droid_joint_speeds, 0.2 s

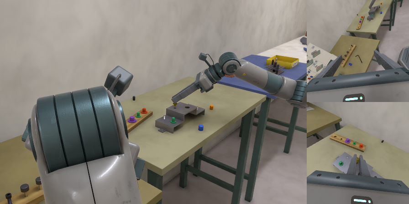R joints 53 43 -44 107 -128 66 20, 752 -201 102, 67 37 -64, 49 -87 0, 10. L joints -4 66 49 124 -78 88 -33, 460 463 261, 63 -47 -62, -75 -57 -33, 128. Torso joints 624. Base. Camera 103 716 544, 59 -71 -38, -76 -65 2

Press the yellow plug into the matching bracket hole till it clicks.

[0.00, 0.00, 0.00, 0.01, 0.00, 0.00, 0.00, 1.00, 0.00, 0.00, 0.00, 0.00, 0.00, 0.00, 0.00, 0.00, 0.000, 0.000, 0.000, 0.00]
